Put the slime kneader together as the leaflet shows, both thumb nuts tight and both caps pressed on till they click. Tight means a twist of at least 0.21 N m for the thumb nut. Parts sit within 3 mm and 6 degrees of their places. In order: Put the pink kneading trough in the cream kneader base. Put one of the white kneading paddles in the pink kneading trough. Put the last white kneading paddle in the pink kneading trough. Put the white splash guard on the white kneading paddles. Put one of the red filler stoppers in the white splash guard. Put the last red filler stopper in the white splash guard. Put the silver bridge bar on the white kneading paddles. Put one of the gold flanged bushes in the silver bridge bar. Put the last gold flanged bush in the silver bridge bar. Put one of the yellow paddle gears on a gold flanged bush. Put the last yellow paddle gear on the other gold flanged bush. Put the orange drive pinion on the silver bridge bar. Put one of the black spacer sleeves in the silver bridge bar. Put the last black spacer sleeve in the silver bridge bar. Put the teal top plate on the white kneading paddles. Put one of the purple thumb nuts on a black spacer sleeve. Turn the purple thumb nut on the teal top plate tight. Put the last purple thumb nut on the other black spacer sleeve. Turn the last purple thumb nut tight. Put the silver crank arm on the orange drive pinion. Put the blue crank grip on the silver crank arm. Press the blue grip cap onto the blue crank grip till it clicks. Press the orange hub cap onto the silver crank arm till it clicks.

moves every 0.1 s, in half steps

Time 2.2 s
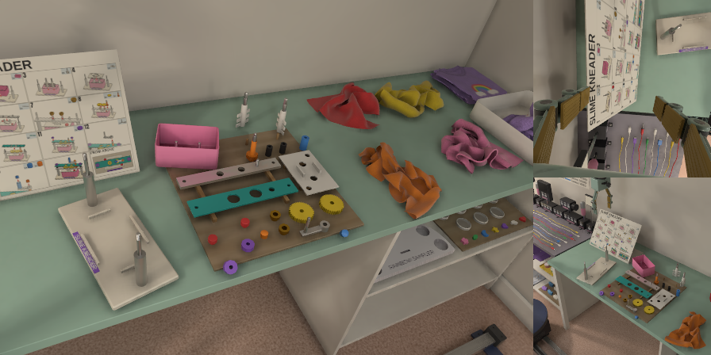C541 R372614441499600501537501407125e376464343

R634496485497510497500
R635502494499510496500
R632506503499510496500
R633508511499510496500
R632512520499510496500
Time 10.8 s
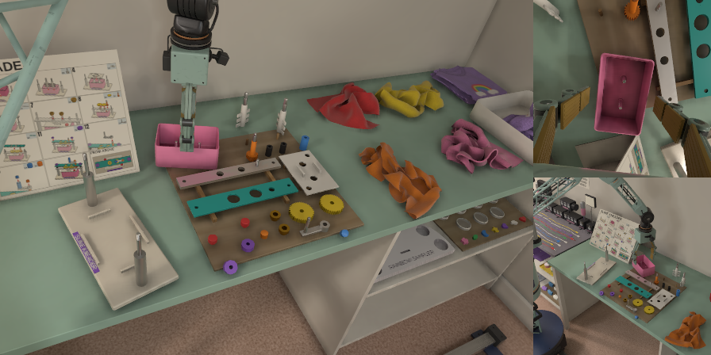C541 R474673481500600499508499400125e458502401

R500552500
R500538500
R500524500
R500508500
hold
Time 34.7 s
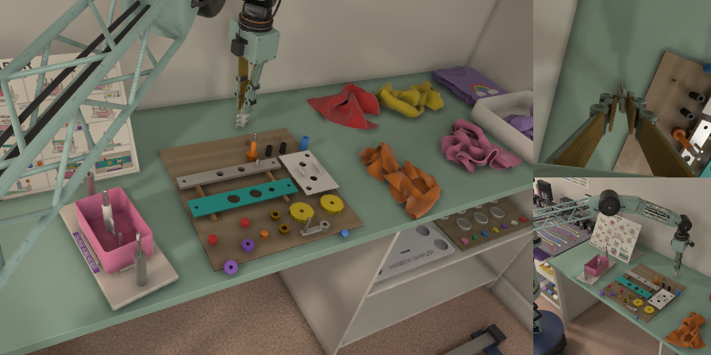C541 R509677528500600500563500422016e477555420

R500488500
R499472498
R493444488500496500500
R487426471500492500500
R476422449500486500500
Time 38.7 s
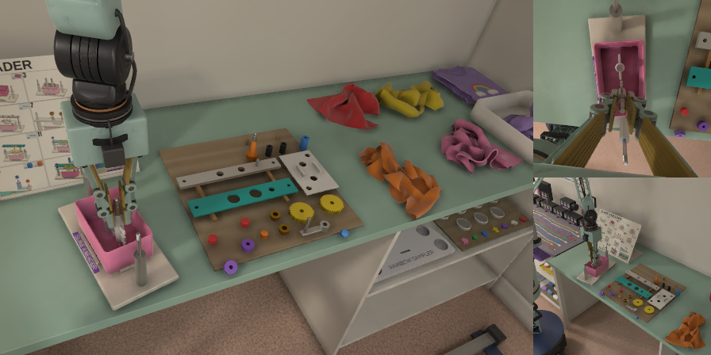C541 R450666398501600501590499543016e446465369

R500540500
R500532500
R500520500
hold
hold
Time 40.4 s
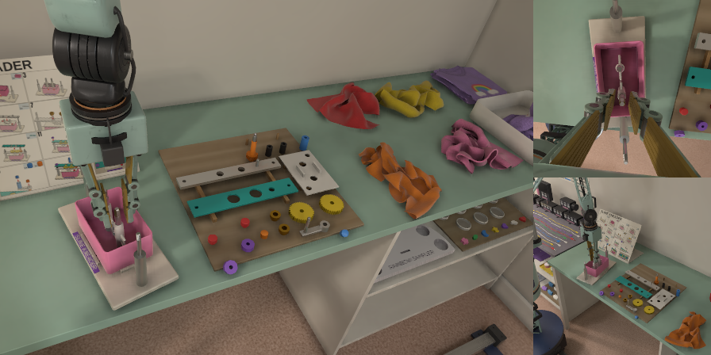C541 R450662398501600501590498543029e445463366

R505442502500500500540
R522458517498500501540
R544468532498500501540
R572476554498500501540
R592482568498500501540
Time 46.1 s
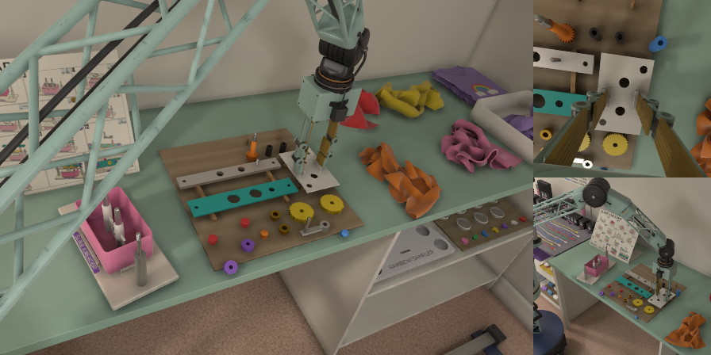C541 R555680475500600500590500544057e508524395

R472422483500498500500
R446416465
R421418449498496501500
R402430435496494501500
R394440431494494502500
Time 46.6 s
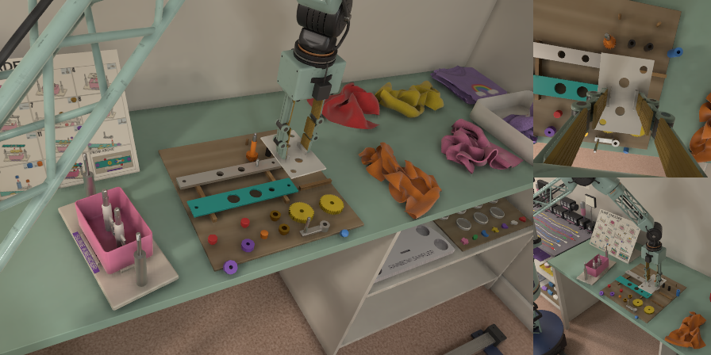C541 R538661463502600503588497547057e497499385

R389456429493494505500
R389464427493494505500
R388468425495494504500
R386472426495494504500
R385478424495494504500
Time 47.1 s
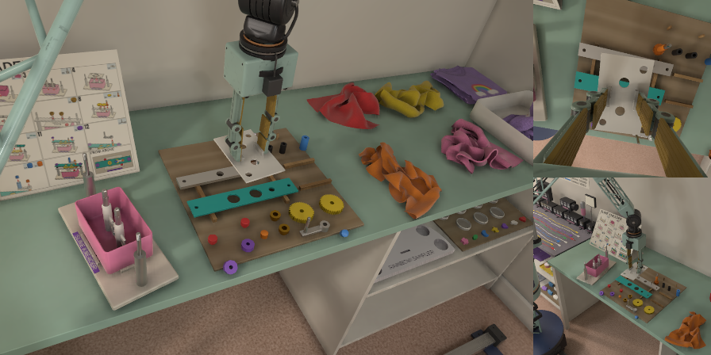C541 R509652445502600503586497551057e479478374

R385482424493494505500
R385484424493494505500
R383488425495494504500
R383492425495492504500
R385494424495494504500
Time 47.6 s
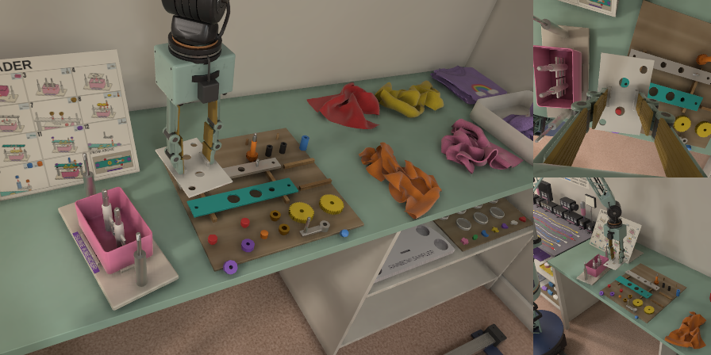C541 R480649426502600502582497557057e462465365

R385496424495494504500
R386500426495494504500
R392504430495494504500
R403508436
R420510447498498505500
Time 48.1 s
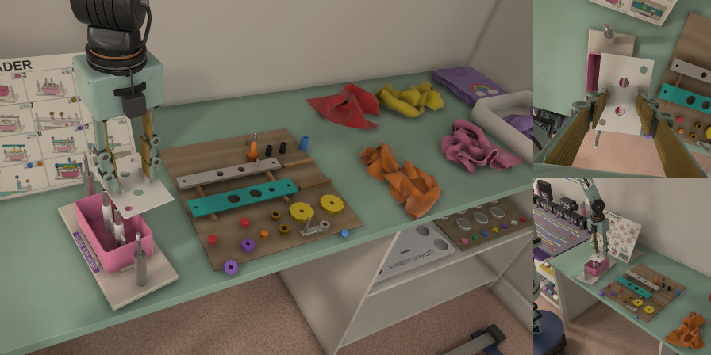C541 R453649408502600501580498560057e445458359

R439514459498498505500
R463518476
R481518490
R494512496
hold
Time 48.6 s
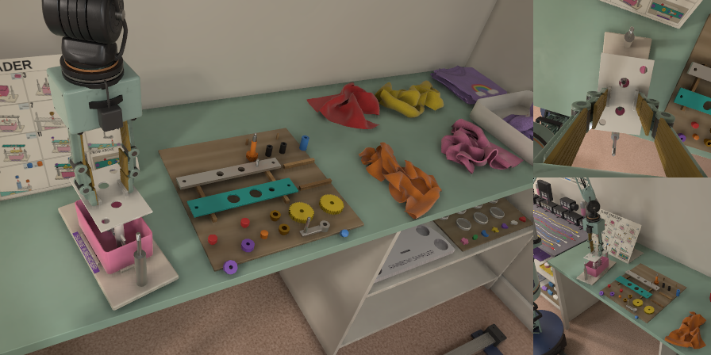C541 R446653404500600500580500560057e441458360

hold
hold
R500506500
R500514500
R500518500
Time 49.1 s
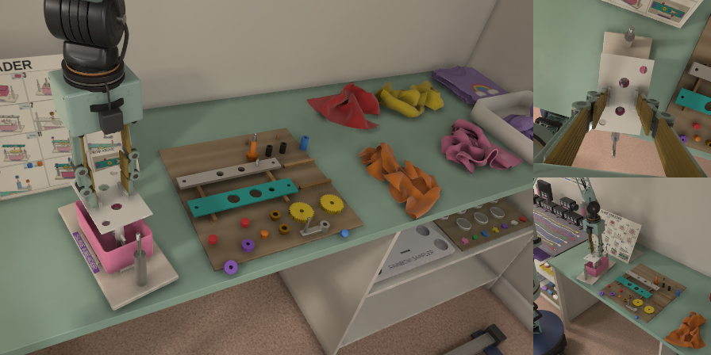C541 R446655404500600500580500560057e441459361

R499520498
R499530498
R500542500
R501542502
R500532500
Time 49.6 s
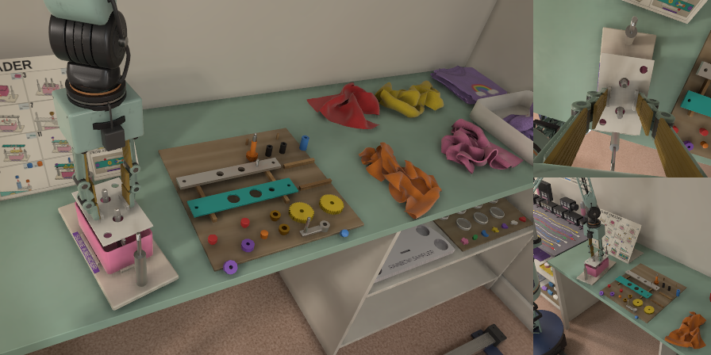C541 R446663404500600500580500560057e442465369

R500524500
R500520500
R500518500
R500514500
R500508500
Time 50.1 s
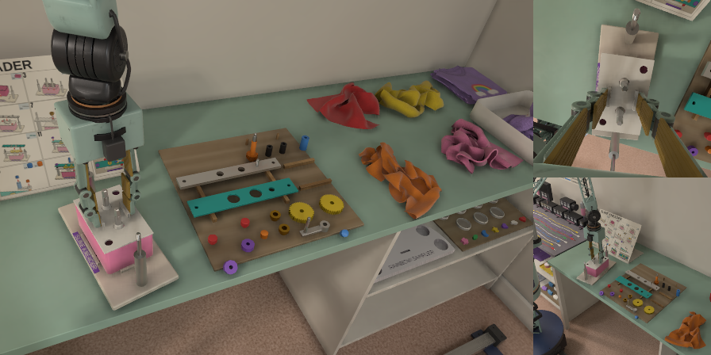C541 R446668404500600500580500560057e443469374

hold
hold
hold
R500502500500500500512
hold
hold
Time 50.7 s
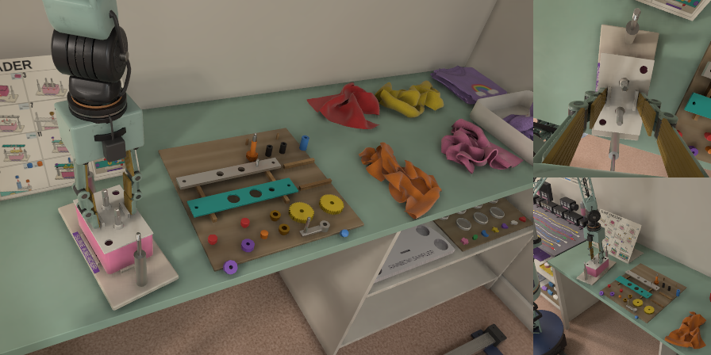C541 R446668404500600500580500560068e443469374

hold
hold
hold
R500494500
R500482500
R500462500
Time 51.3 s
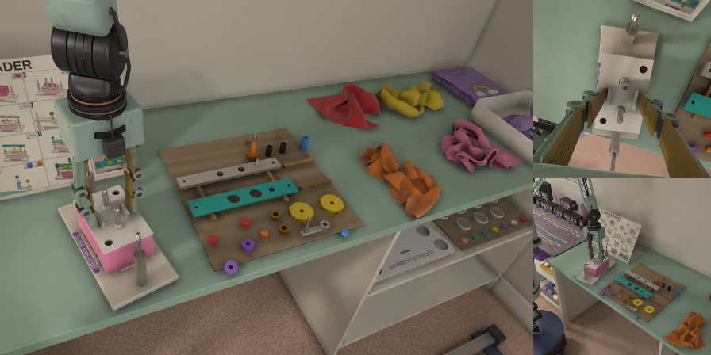C541 R446666403500600500580500560069e443468373

R501440502
R504432500500500500466
R511436502
R534448511498502501500
R564456521498504501500
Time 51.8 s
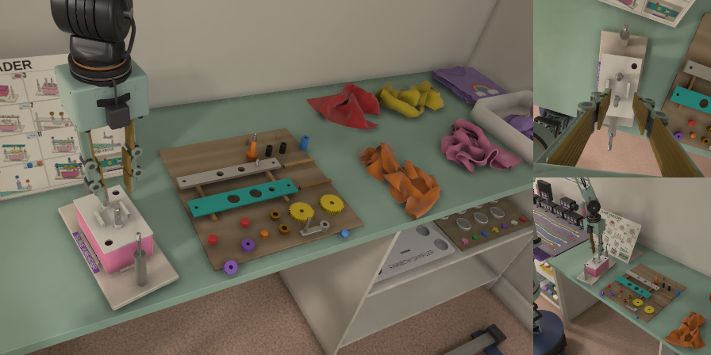C541 R450650405500600501580500560038e443458359

R596470528498506501500
R615482533499508498500
R628496537499508498500
R630508538499508498500
R630522538499508498500
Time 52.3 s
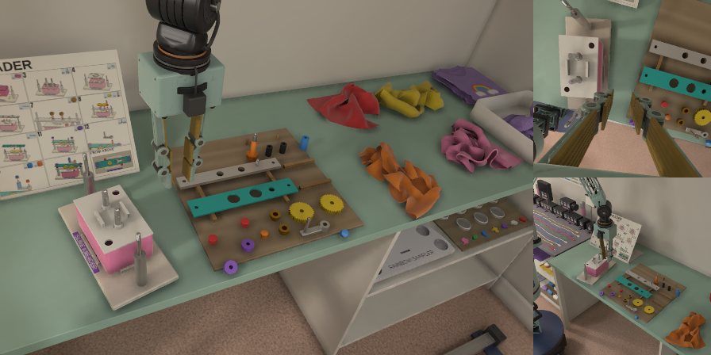C541 R480648414498600500584502555035e461460358

R628532537500510496500
R624546534502510493500
R617562532502508493500
R601576530502508495500
R579586523502508495500
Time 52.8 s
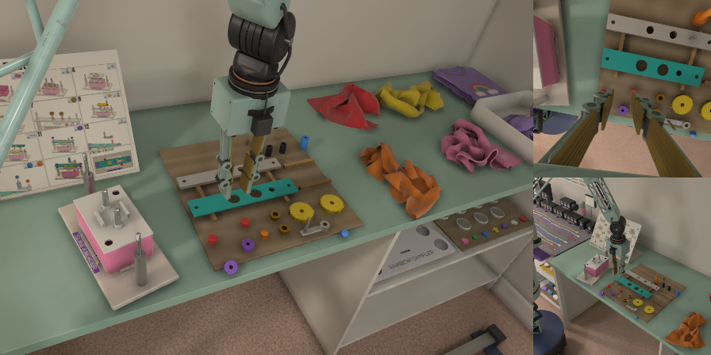C541 R508662422497600499588503548035e481474368

R555584515502506495500
R533576509502504495500
R516560502
R504542500
R499524498
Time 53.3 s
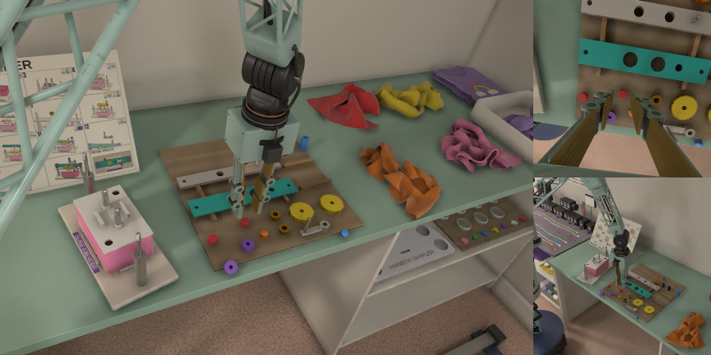C541 R514677424499600499589501546035e490487377

hold
hold
hold
R502510499
R503520501
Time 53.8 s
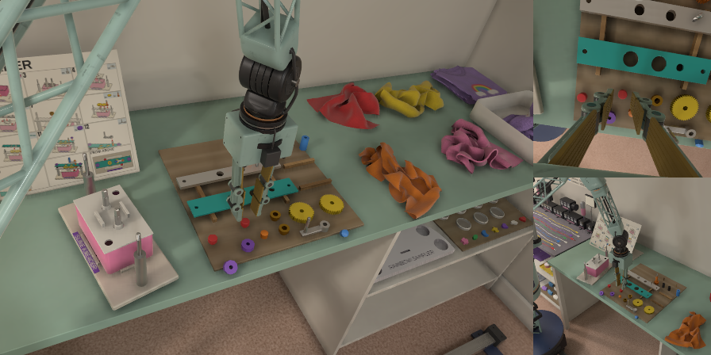C541 R514679423500600500589500546035e490487378

R503534501
R500540500
R499536498
R500524500
R500510500
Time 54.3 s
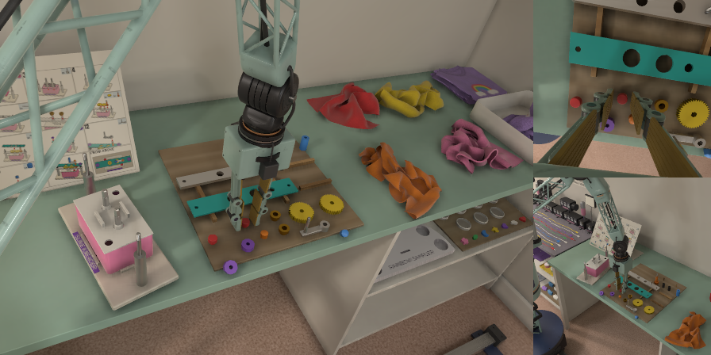C541 R515686424500600500589501546035e493493382

hold
hold
R500500500500502500465
R500500500
R500500500500500500500
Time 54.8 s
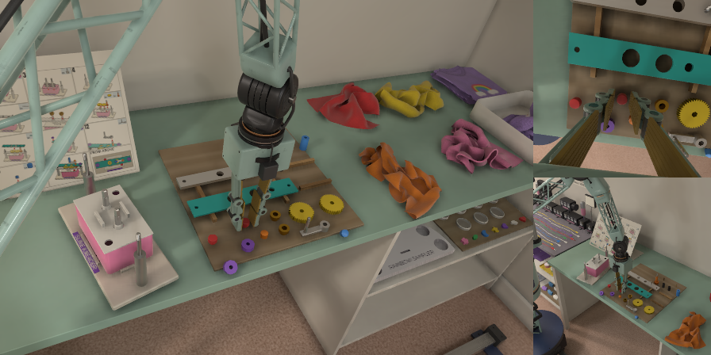C541 R515687424500600500589500545023e493494382

hold
hold
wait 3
R500488500
R497474499
R482456498
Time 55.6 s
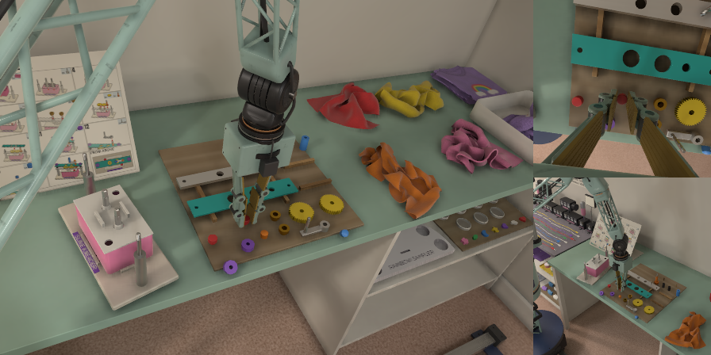C541 R514683423500600500589500546019e492492381

R459446499500502500500
R426440498
R400442495498504501500
R385450497498504501500
R380456494498504501500
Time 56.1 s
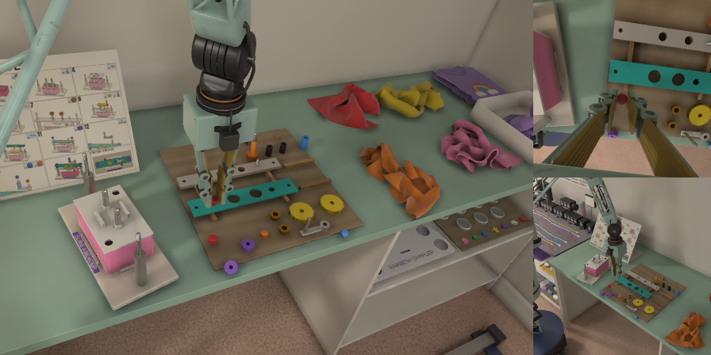C541 R492669423502600501590498543019e475478376

R376464494497504503500
R374470495498504505500
R372476495498504505500
R373480493498504505500
R385486495500504504500
